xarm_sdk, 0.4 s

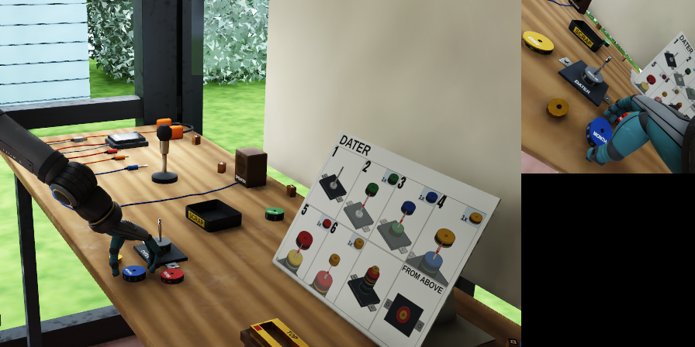R 346 -320 819, 0 0 -100, 93 -38 0, 55, tips 12 5 105, 20 73 106, 5 73 106. Base. Camera -382 -1380 1459, 67 67 -33, 71 -70 4
arm.set_servo_cartesian([346.0, -320.0, 819.3, -179.9, 0.0, 67.7])
arm.set_gripper_position(583)
arm.move_thumb(12.3, 5.2, 104.8)
arm.move_index(20.2, 73.1, 105.5)
arm.move_middle(5.3, 73.1, 105.5)
base.move(0.0, 0.0, 0.0)

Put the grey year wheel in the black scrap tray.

arm.set_servo_cartesian([364.0, -311.5, 893.0, -180.0, 0.2, 67.7])
arm.set_gripper_position(588)
arm.move_thumb(12.4, 5.0, 104.8)
arm.move_index(20.1, 73.1, 105.4)
arm.move_middle(5.2, 73.0, 105.6)
